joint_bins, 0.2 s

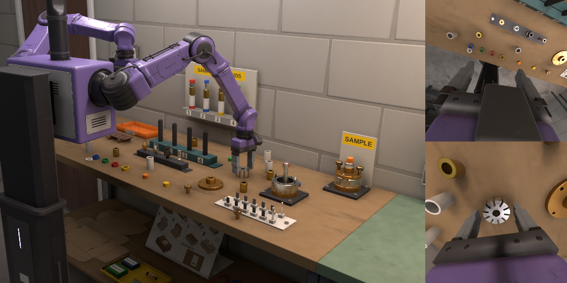R joints 126 27 -12 87 0 -41 -85, 494 -467 35, 0 0 -100, -96 27 0, 72. L joints 129 21 78 110 95 99 -127, 359 -4 307, 0 0 -100, 0 -100 0, 94. Torso joints 779. Base. Camera -957 -1215 646, 81 50 -30, 53 -85 2

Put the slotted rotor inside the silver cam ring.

127 129 128 127 128 128 128 196 128 128 128 128 128 128 128 255 128 128 128 128
